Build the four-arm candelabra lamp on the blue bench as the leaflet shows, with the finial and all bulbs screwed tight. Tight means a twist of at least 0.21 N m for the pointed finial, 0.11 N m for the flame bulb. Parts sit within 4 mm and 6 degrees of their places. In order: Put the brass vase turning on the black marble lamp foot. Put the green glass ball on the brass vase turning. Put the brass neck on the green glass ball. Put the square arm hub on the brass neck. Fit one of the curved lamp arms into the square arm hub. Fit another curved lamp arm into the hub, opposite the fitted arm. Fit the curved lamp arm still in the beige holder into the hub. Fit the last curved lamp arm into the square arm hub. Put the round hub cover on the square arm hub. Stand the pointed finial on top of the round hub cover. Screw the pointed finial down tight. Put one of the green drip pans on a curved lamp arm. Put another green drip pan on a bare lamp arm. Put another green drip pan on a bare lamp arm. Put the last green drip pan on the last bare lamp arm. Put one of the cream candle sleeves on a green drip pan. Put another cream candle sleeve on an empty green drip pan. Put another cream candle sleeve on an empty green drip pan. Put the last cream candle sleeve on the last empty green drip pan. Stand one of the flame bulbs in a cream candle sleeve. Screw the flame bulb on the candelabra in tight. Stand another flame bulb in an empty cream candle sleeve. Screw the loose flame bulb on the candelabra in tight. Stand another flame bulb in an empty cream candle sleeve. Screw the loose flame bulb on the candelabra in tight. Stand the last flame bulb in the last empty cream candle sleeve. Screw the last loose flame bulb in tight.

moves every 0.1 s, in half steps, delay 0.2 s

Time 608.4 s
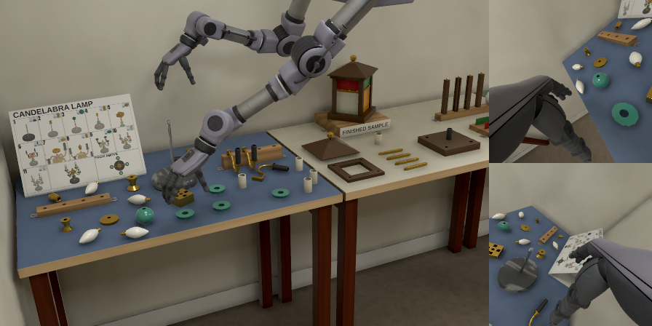C523 R439629724500600500407500463096t515488623i526605624m505606625r484606622l460602603e536603756 L456678608500600500593500537096t515512623i526395624m505394625r484394622l460398603e547589631

hold
R508484495498494498500 L510498473
R521462490494482496500 L527494432
R535452483491472493500 L539492403
R546456478489468491500 L540492401
R552458474489466491500 L542486400502506500500
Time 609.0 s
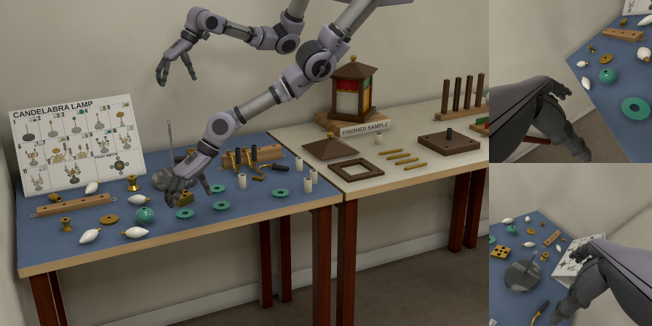C523 R443623722503600497412501453096t515488623i526605624m505606625r484606622l460602603e535600762 L460677597500600500593500537096t515512623i526395624m505394625r484394622l460398603e552594628

R554462474489466491500 L547478410506516500500
R554462472487466491500 L554460426510522501500
R554462474487466489500 L562442443510526501500
R558462473487464489500 L569426463510528501500
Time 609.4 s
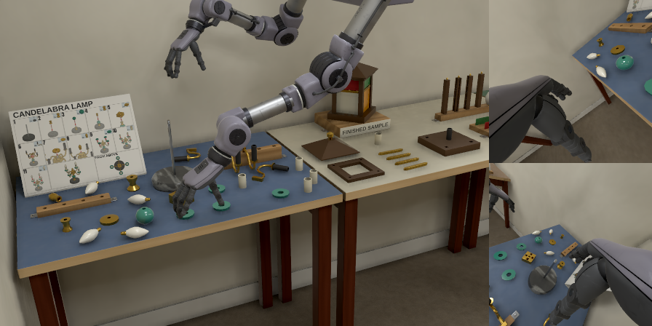C523 R454615716510599491426501433096t515488623i526605624m505606625r484606622l460602603e534595773 L470672578500600504596499529096t515512623i526395624m505394625r484394622l460398603e562600618

R558464471487464489500 L571416481512526501500
R556464472487466491500 L570414497512526499500
R554462472487466491500 L569412507512526499500
R554462472489466489500 L565412513512526499500
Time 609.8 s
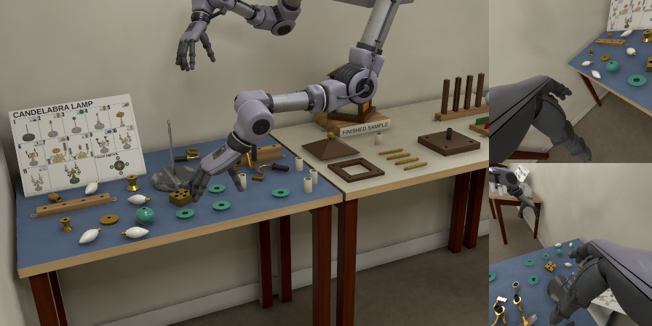C523 R466607710519597486445499416096t515488623i526605624m505606625r484606622l460602603e532587782 L485655574500599511600499509096t515512623i526395624m505394625r484394622l460398603e578606611

R554462472489464489500 L564410517514526499500
R540472479491474493500 L564410519514526499500
R517486491496488496500 L562410523512526499500
R504496498498496498500 L562412523512524499500
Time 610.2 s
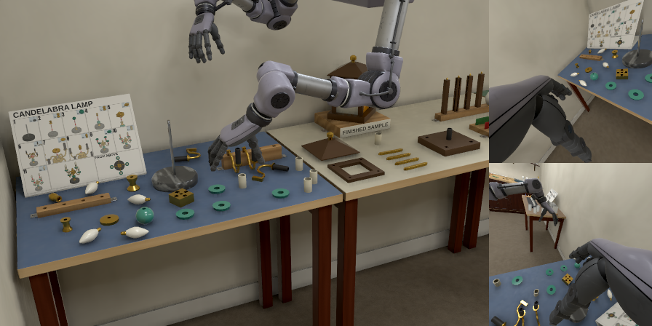C523 R477600705528595485465496406096t515488623i526605624m505606625r484606622l460602603e529584784 L499636577502598518599500489096t515512623i526395624m505394625r484394622l460398603e590607602

R500500500 L560414521514524499500
L562410521514524499500
L562410519514524499500
L563410515514526499500
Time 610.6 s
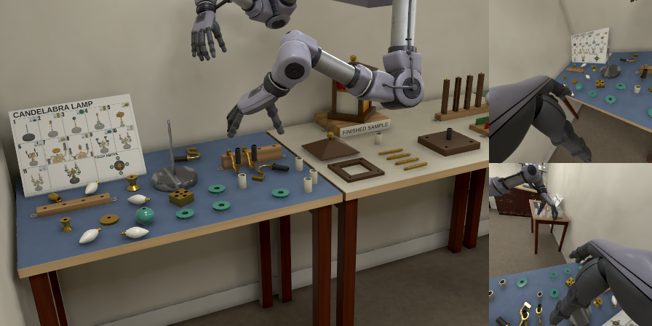C523 R477599705529595485467495406096t515488623i526605624m505606625r484606622l460602603e529583784 L512617583505597524596502471096t515512623i526395624m505394625r484394622l460398603e602602588

L565410509514526499500
L548432504512518499500
L522468500
hold
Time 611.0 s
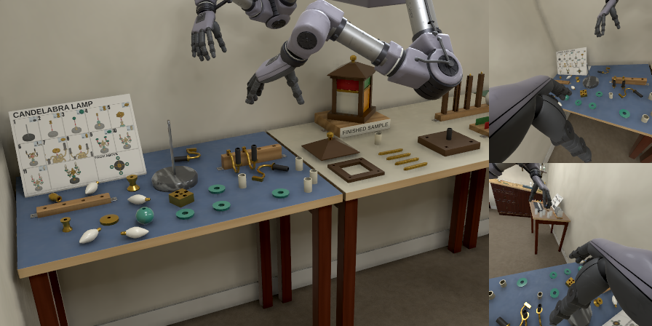C523 R477599704529594485467495406096t515488623i526605624m505606625r484606622l460602603e529583784 L524600586510595529589505455096t515512623i526395624m505394625r484394622l460398603e616585565

hold
L498500498
hold
hold
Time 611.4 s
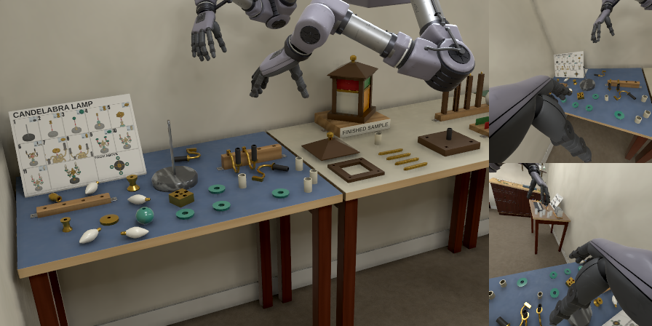C523 R477599705529595485467495406096t515488623i526605624m505606625r484606622l460602603e529583784 L525599586510594531589505455096t515512623i526395624m505394625r484394622l460398603e617583564

B501502497
B502504491
B504507485
B506509479
B508512473
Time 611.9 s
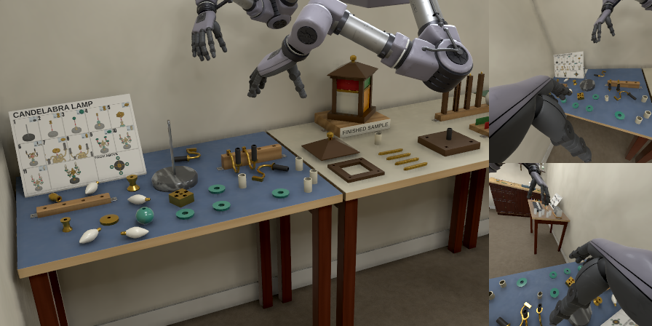C523 R478599706529595484465495407096t515488623i526605624m505606625r484606622l460602603e531583784 L522599586511594531588505453096t515512623i526395624m505394625r484394622l460398603e614583561

B509515467
B510517462
B512519457
B514522452
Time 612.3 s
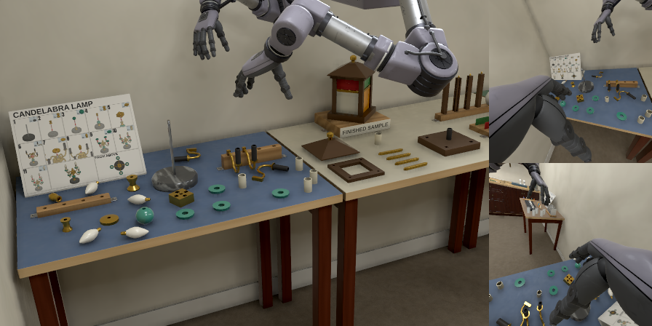C523 R479599709527595482456495410096t515488623i526605624m505606625r484606622l460602603e539583782 L513599586514594530583505445096t515512623i526395624m505394625r484394622l460398603e601583553

B515525446
B517526441
B518527437
B519529434
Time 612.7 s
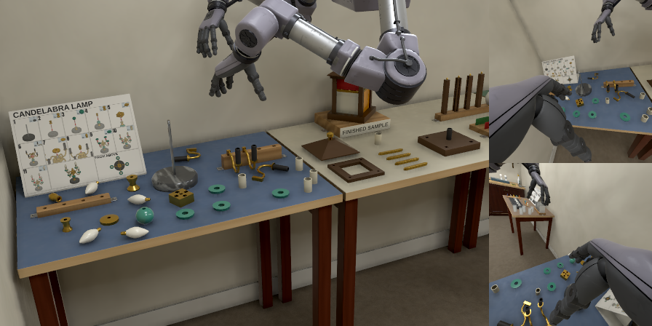C523 R482599715524595478443495418096t515488623i526605624m505606625r484606622l460602603e553583778 L496599588518594527574505433096t515512623i526395624m505394625r484394622l460398603e579583542

B520531430
B522533425
B523534422
B524535419
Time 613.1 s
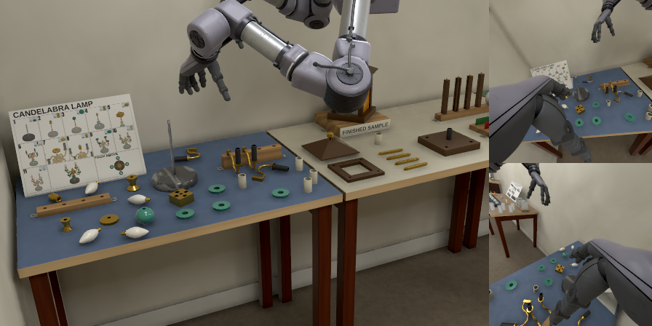C523 R487599722519595473427495431096t515488623i526605624m505606625r484606622l460602603e570583769 L475599595524594523559505419096t515512623i526395624m505394625r484394622l460398603e547583533

B524536418
B525537416
B525538414
B525538414
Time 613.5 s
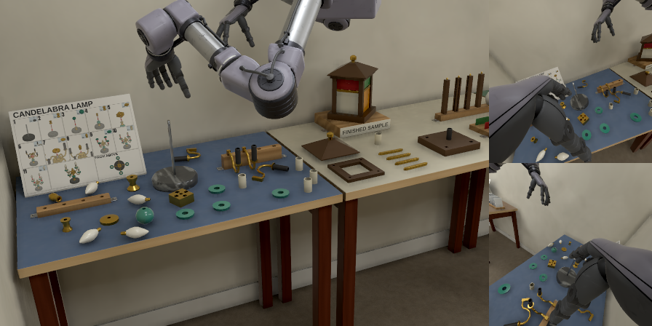C523 R496599728512595469413495451096t515488623i526605624m505606625r484606622l460602603e587583755 L453599608529594517537505407096t515512623i526395624m505394625r484394622l460398603e507583530

B526538411
B527539411
B527539410
B526538413
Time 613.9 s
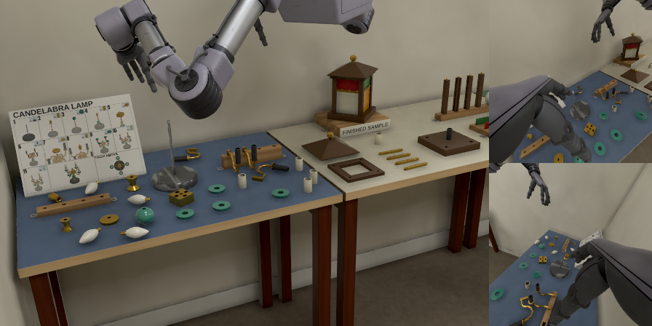C523 R506599733503595468403495475096t515488623i526605624m505606625r484606622l460602603e600583735 L434599627532594509512505401096t515512623i526395624m505394625r484394622l460398603e466583539

L502500500500500500500 B526538411
B526538413
R500500500 B525537415
B524536419
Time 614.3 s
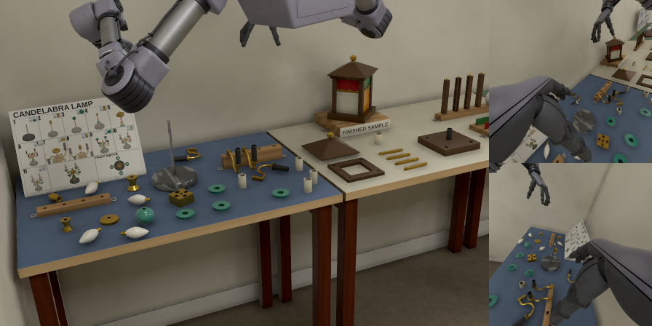C523 R516599735495595468400495501096t515488623i526605624m505606625r484606622l460602603e609583712 L420599651533594500486505401096t515512623i526395624m505394625r484394622l460398603e429583557

L500500502 B523535421
B523534423
B522532426
B520530430
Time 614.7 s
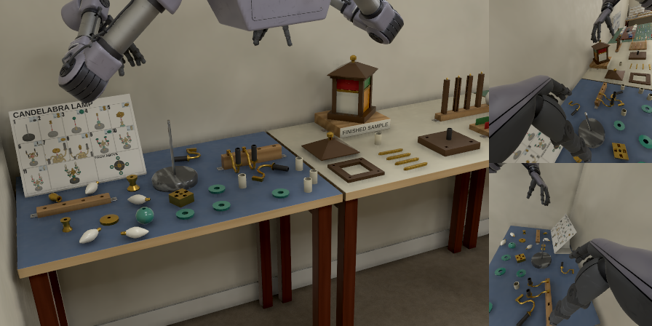C523 R526599734488595470403495524096t515488623i526605624m505606625r484606622l460602603e610583691 L413599675532594492464505407096t515512623i526395624m505394625r484394622l460398603e400583582

B519529434
B517527438
B516526443
B515524447
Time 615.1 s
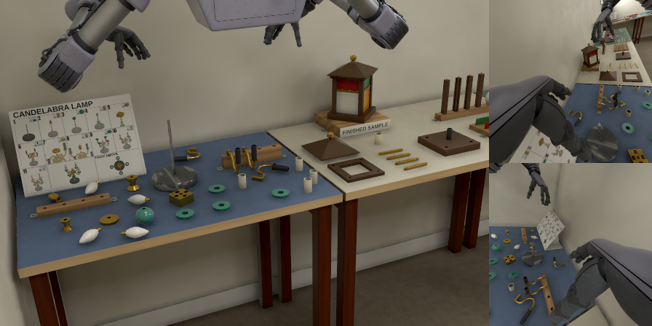C523 R534599732482595473409495542096t515488623i526605624m505606625r484606622l460602603e609583673 L411599696530594486446505416096t515512623i526395624m505394625r484394622l460398603e381583607

B514522452
B512519457
B510516464
B509514468
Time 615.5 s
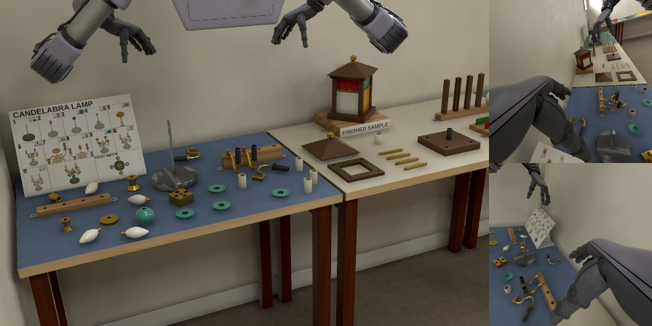C523 R539599729478595476416495555096t515488623i526605624m505606625r484606622l460602603e605583660 L413599711528594482435505424096t515512623i526395624m505394625r484394622l460398603e370583627

B507511474
B505509480
B503507486
B502504493
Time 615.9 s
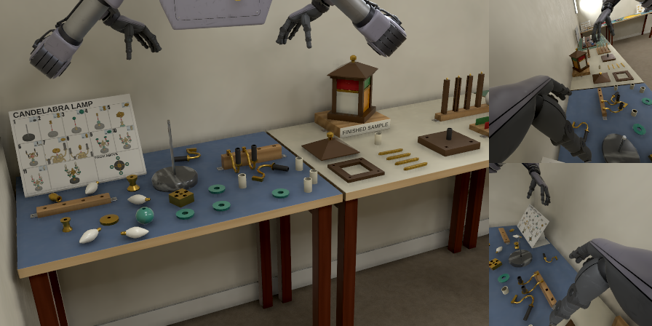C523 R543599727477595477421495561096t515488623i526605624m505606625r484606622l460602603e602583653 L415599720526594480429505430096t515512623i526395624m505394625r484394622l460398603e365583639

hold
hold
hold
hold
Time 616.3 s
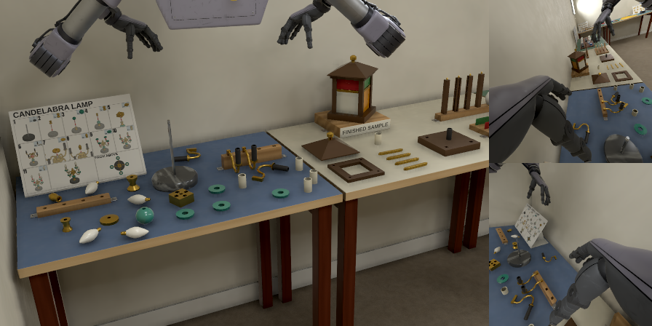C523 R543599727476595478422495562096t515488623i526605624m505606625r484606622l460602603e601583652 L415599721526594480428505431096t515512623i526395624m505394625r484394622l460398603e364583641

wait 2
Rr501494501l500499500
Rr503467498l504482506
Rr505439474l510452499
Rr504445453l512439474
Rr502470450l508458454
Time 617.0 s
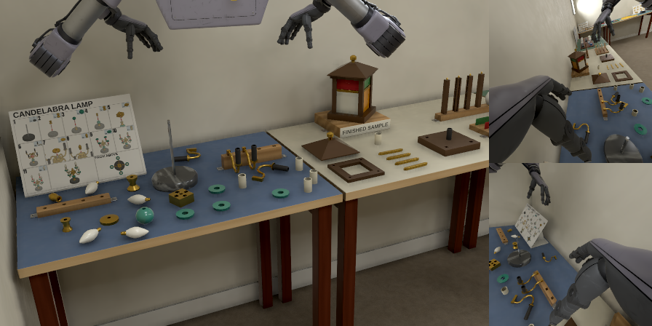C523 R543599727476595478422495562096t515488623i526605624m505606625r486584622l463591607e601583652 L415599721526594480428505431096t515512623i526395624m505394625r484394622l460398603e364583641

Rr500493470l503484459
hold
Rr500500496l500500493
Rl500500498
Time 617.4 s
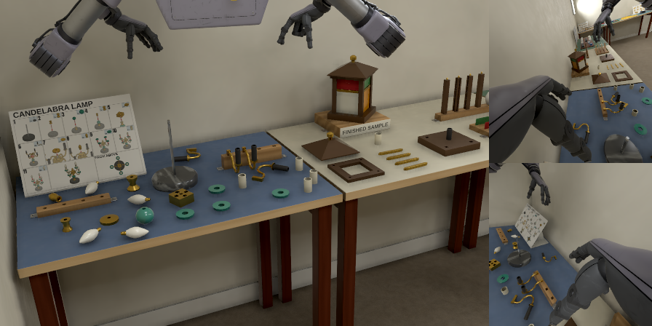C523 R543599727476595478422495562096t515488623i526605624m505606625r489540569l473538563e601583652 L415599721526594480428505431096t515512623i526395624m505394625r484394622l460398603e364583641

Lr501507501l500501500
Lr503533498l504518506
Lr505561474l510548499
Lr504554453l512561474
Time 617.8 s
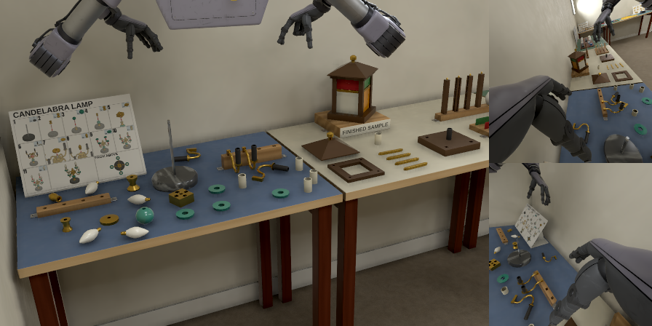C523 R543599727476595478422495562096t515488623i526605624m505606625r489540566l473538560e601583652 L415599721526594480428505431096t515512623i526395624m505394625r485405623l461403605e364583641

Lr502530450l508542454
Lr500508473l503516459
hold
Lr500500495l500500493
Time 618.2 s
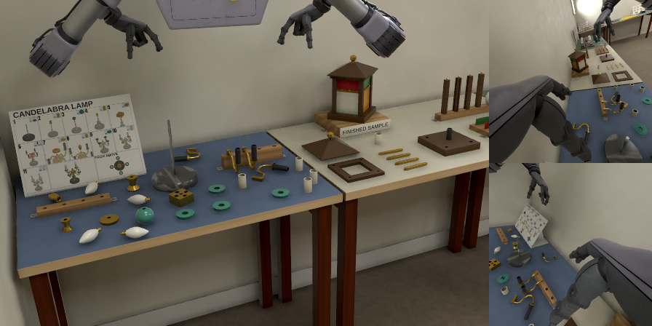C523 R543599727476595478422495562096t515488623i526605624m505606625r489540566l473538560e601583652 L415599721526594480428505431096t515512623i526395624m505394625r489460571l473462566e364583641

L495520492498498498500t500497501i500503501m500503500l500500498
L484560475496494496500t500494501i499506501m500507500
L475592462494490494500t500491501i499509501m500510500
L471604456494490494500t500490501i499510500m500511500
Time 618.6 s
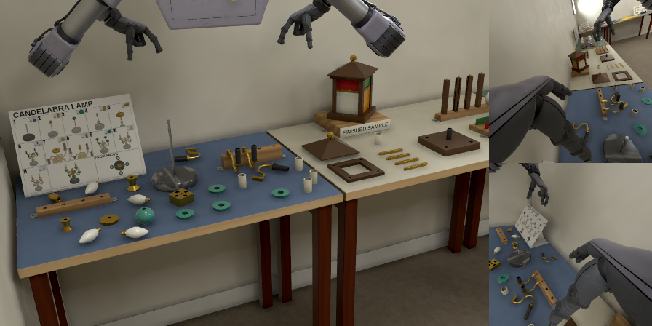C523 R543599727476595478422495562096t515488623i526605624m505606625r489540566l473538560e601583652 L414604719528594479430505429096t515509624i526398625m505397625r489460566l473462560e363582637

L471604458493490492500t500489500i499510500m500511500
L471606456493488492500t500489500i499510500m500511500
L469604456494488494500t500489500i499510500m500511500
L471602458494490494500t500495500i500504500m500505500
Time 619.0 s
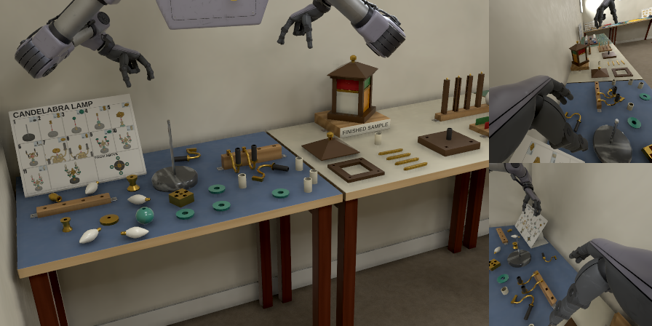C523 R543599727476595478422495562096t515488623i526605624m505606625r489540566l473538560e601583652 L408626709534591477436505424070t515496625i524411626m505411625r489460566l473462560e361580623

L471604456494490494500t500496500i500504500m500505500
L471602458494490494500t500497500i500503500
L471604458494490494500t500498500i500501500m500502500
L473602458494488494500t500487499i500506500m500507499r500500498l500500498
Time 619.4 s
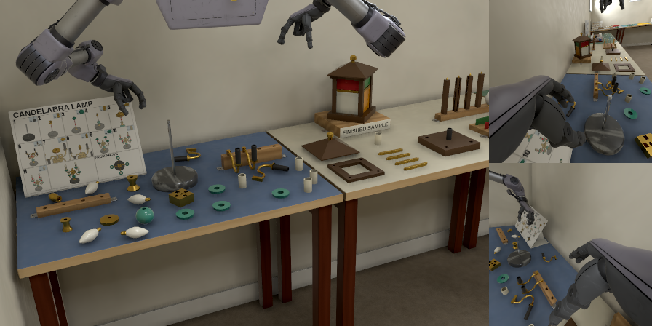C523 R543599727476595478422495562096t515488623i526605624m505606625r489540566l473538560e601583652 L402648700540588475442504419057t515489625i524418626m505418625r489460566l473462560e366584616

L473606456492488495500t500499500i500501500m500501500r500499500l500500499
L473604458492490495500t500501500m500499500r500500501l500500501
L475604462494490494500r500500501l500500501
L481606463494490494500
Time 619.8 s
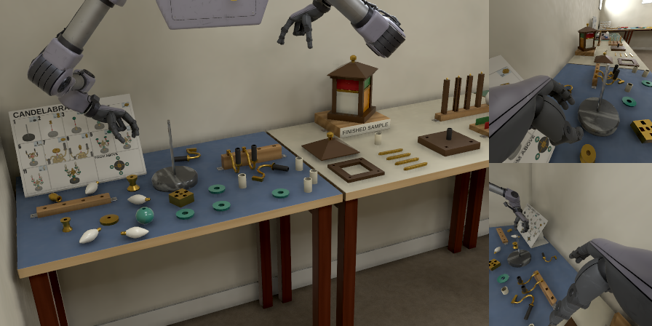C523 R543599727476595478422495562096t515488623i526605624m505606625r489540566l473538560e601583652 L396670691547584474449502414050t515485624i523420626m505421625r489460566l473462559e374591616

L490586471494492496500
L497546486
hold
hold
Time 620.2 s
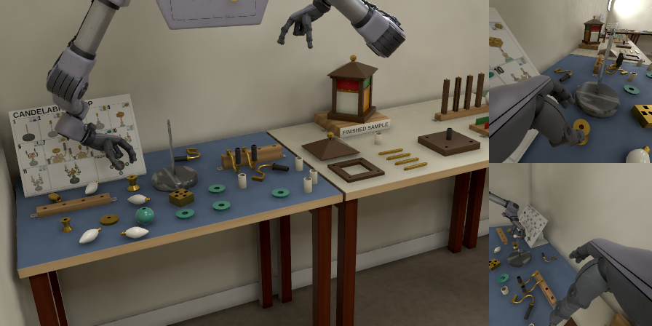C523 R543599727476595478422495562096t515488623i526605624m505606625r489540566l473538560e601583652 L394687685552581473454500411053t515487624i524419626m505419625r489460566l473462560e381597621

hold
L508534493500498502500
L517564489
L523568488
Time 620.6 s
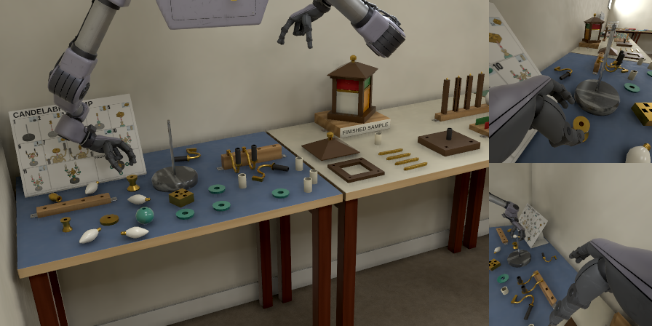C523 R543599727476595478422495562096t515488623i526605624m505606625r489540566l473538560e601583652 L394689685550582474454500411053t515487624i524419626m505419625r489460566l473462560e382598622

L514546495
L506530496
L506520498
hold
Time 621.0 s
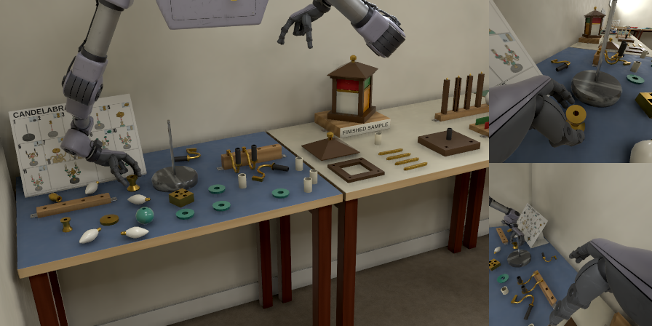C523 R543599727476595478422495562096t515488623i526605624m505606625r489540566l473538560e601583652 L398700683551582474454500411053t515487624i524419626m505419625r489460566l473462560e388602630

hold
L498500498
hold
Lt500497500i500502500m500502500
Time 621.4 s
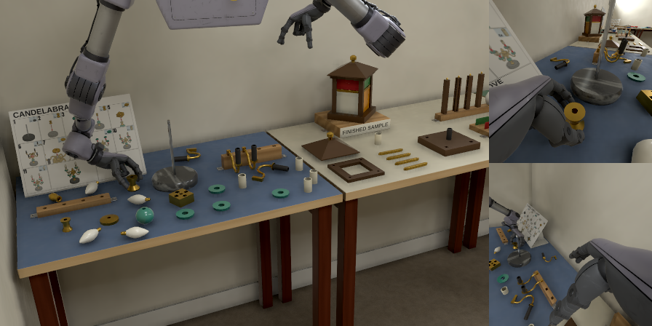C523 R543599727476595478422495562096t515488623i526605624m505606625r489540566l473538560e601583652 L398702683551582474454500411053t515487624i524419626m505419625r489460566l473462560e389603631

Lt500494500i500505500m500505500
hold
Lt500495500i499505500m500505500
Lt500496500i499506500m500505500
Lt500496500i499506500m500505500
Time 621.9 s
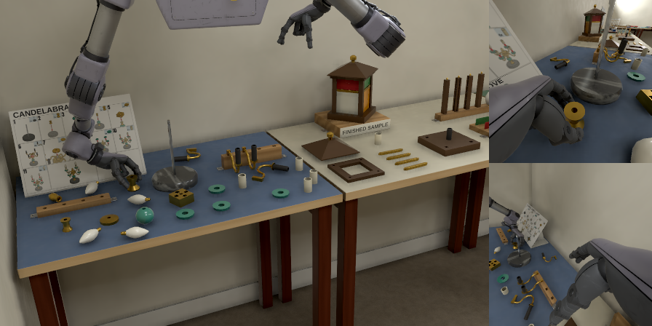C523 R543599727476595478422495562096t515488623i526605624m505606625r489540566l473538560e601583652 L398702683551582474454500411043t515482625i523424626m505424625r489460566l473462560e389603631

Lt500496500i499506500m500505500
Lt500496500i499506500m500505500
Lt500495500i499506500m500505500
Lt500495500i499507500m500505500
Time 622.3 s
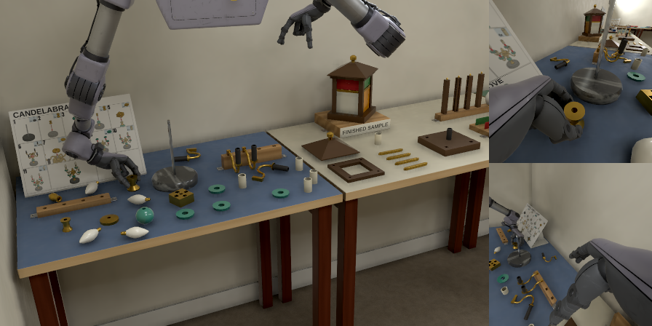C523 R543599727476595478422495562096t515488623i526605624m505606625r489540566l473538560e601583652 L398702683551582474454500411032t515478625i522431626m505430625r489460566l473462560e389603631

Lt500495500i499507500m500505500
Lt500495500i499507500m500505500
Lt499500500i500501499m500505500
Lm500505500
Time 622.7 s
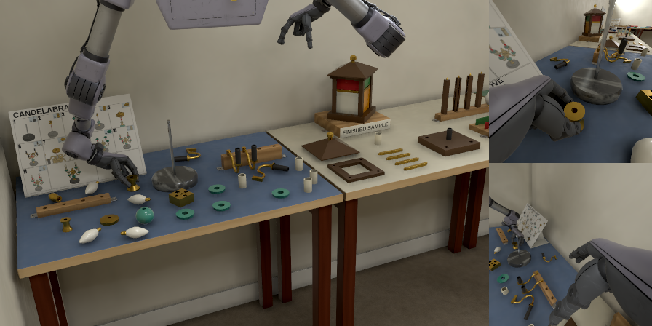C523 R543599727476595478422495562096t515488623i526605624m505606625r489540566l473538560e601583652 L398702683551582474454500411021t515473625i522438626m505436625r489460566l473462560e389603631

Lt500494498i499506498m500501499
Lt501486497i499510498m500504498r500500498l500500498
Lt502479494i499513497m500507496r500500497
Lt503480494i499513496m500507497r500500497l500500497
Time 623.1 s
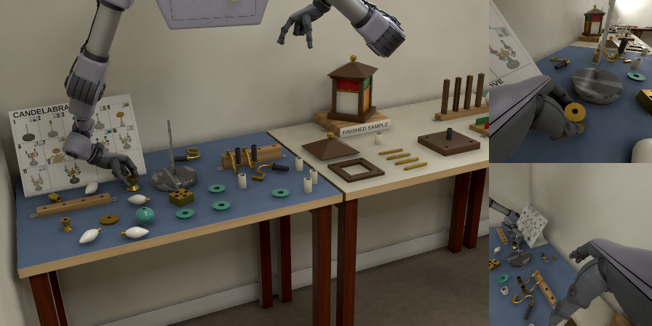C523 R543599727476595478422495562096t515488623i526605624m505606625r489540566l473538560e601583652 L398702683551582474454500411019t514473625i522440626m505439625r489460566l473462560e389603631

Lt503480494r500500497
Lr500500497l500500498
Li499513495r500500497l500500498
Lm500504499r500500497l500500498
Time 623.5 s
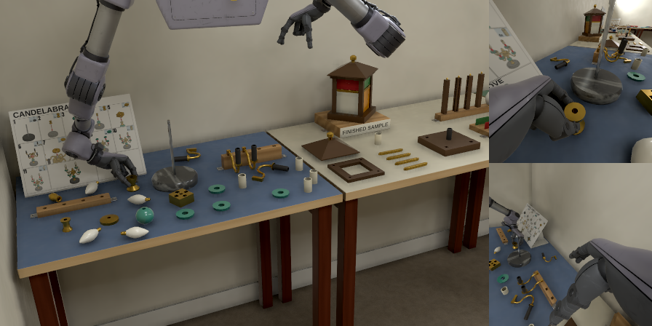C523 R543599727476595478422495562096t515488623i526605624m505606625r489540566l473538560e601583652 L398702683550582474454500411015t514471624i522441626m505441624r489460561l473462556e389603631

hold
L500496500r500499497l500499498
L502468502
L504434502500498500500
L514412503r500499499l500499498
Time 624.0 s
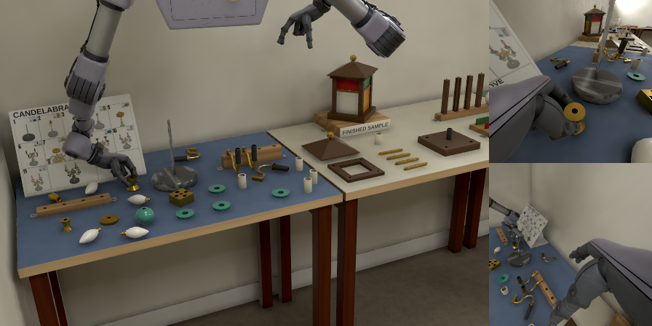C523 R543599727476595478422495562096t515488623i526605624m505606625r489540566l473538560e601583652 L398701683550582474454500411015t513471624i522441626m505441624r488459558l473462554e388602628

L529406506500496500500
L539404511
L541402511500496498500
L543404513
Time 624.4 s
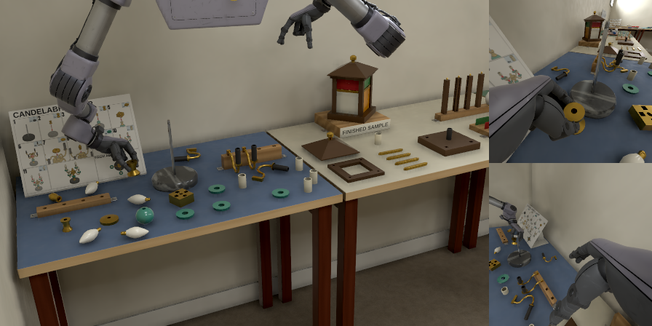C523 R543599727476595478422495562096t515488623i526605624m505606625r489540566l473538560e601583652 L402683684550583475456499410015t513471624i522441626m505441624r488458556l472461551e381595611

L545404513500496498500
L547404514t505480494i499514495m500503499r500499499l500499499
L547406512500496498500
L549406514
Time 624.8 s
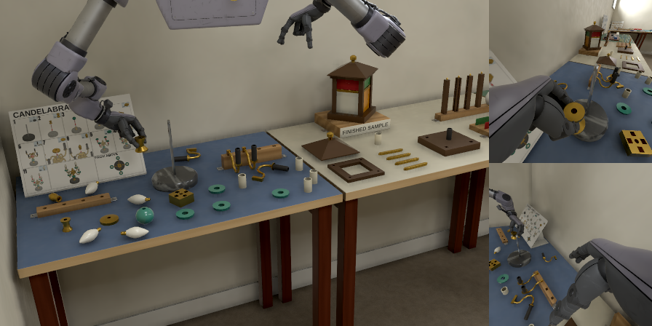C523 R543599727476595478422495562096t515488623i526605624m505606625r489540566l473538560e601583652 L411662687551583476458499409015t513471624i522441626m505441624r488458556l472461551e376588603

L551408514500496498500
L555412516
L559424515500496500500
L555468516
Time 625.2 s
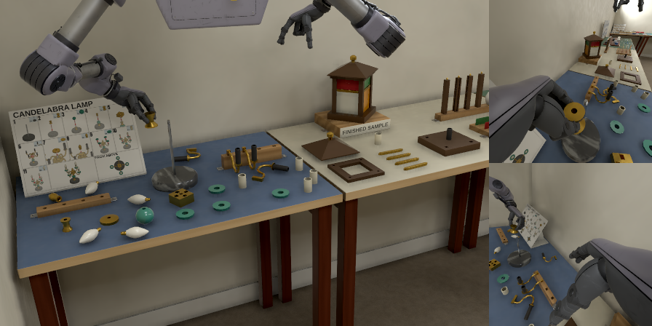C523 R543599727476595478422495562096t515488623i526605624m505606625r489540566l473538560e601583652 L422643690552582477460499408015t514471624i522441626m505442624r488457555l472460550e373585601

L551508514500496498500
L533520510500498498500
Li499515495m500502500
hold
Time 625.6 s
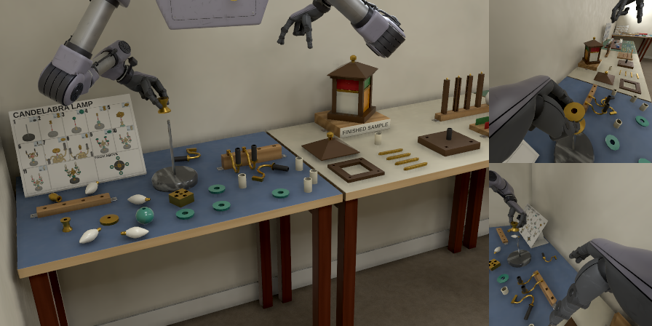C523 R543599727476595478422495562096t515488623i526605624m505606625r489540566l473538560e601583652 L433638693553582478463499407015t514471624i522441626m505442624r488457555l472460550e390596600

L498500500
L500504500
L500516502505500508500
L500530502507500513500
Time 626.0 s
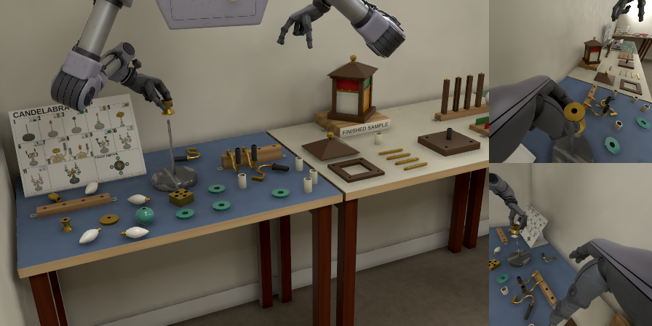C523 R543599727476595478422495562096t515488623i526605624m505606625r489540566l473538560e601583652 L433638693552582478463499407015t514471624i522440626m505442624r488457555l472460550e390596600

L502526500
L500514500
L498506500500500502500
L500506500
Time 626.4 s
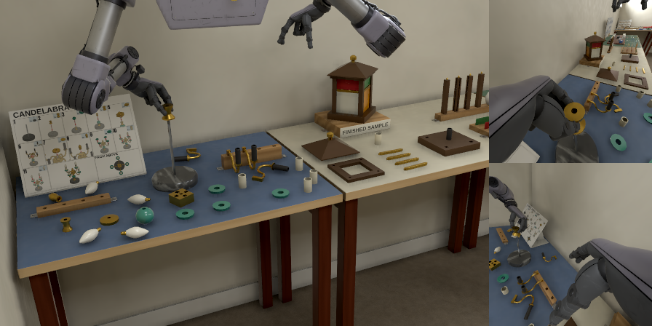C523 R543599727476595478422495562096t515488623i526605624m505606625r489540566l473538560e601583652 L433643693547586481463500407015t514471624i522440626m505442624r488457555l472460550e397599599

L500508500t505480494i499516494m500501500
L498508500
L500508500
L500510500
